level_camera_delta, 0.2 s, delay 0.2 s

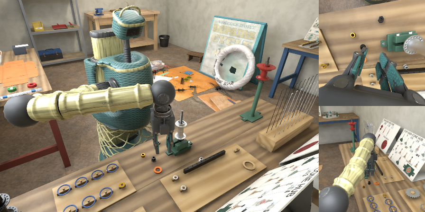R 15 536 579, 2 100 -1, 99 -2 14, 34. Base. Camera 622, 0 52 85, 100 0 0

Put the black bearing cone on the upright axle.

R464527500500464501500 B500500500
